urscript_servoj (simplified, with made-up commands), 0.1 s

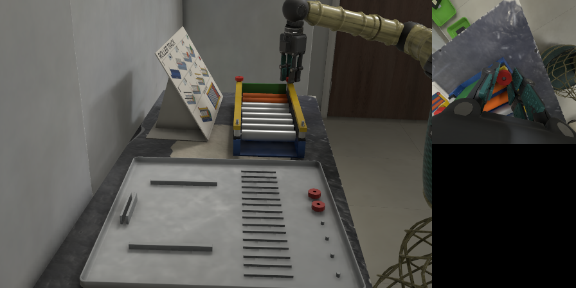R joints 111 104 83 123 -87 -104 162, 436 -618 874, 0 0 -100, -60 80 0, 27. Torso joints 480. Base. Camera 720 989 1335, -1 -91 -41, -100 1 1
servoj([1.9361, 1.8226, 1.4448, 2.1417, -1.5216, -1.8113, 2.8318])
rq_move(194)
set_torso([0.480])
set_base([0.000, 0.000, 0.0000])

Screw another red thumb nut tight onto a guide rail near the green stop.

servoj([1.9371, 1.8230, 1.4466, 2.1416, -1.5198, -1.8138, 2.8319])
rq_move(169)
set_base([0.000, 0.000, -0.0005])
